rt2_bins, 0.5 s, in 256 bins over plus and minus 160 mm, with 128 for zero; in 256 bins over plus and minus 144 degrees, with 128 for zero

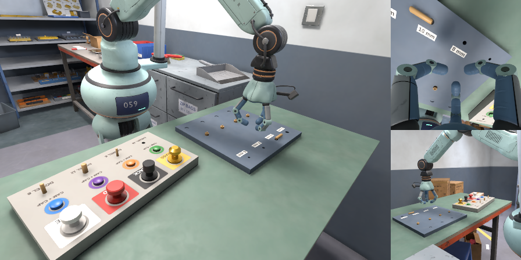R 547 200 76, 0 -1 -100, 15 -99 1, 33, tips 0 -24 132, 21 12 132, -22 12 132. Base. Camera 922 -316 383, -70 53 -47, 59 81 4

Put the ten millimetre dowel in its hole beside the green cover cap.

0 147 208 107 128 128 127 196 128 128 128 128 128 128 128 128 128 128 128 128
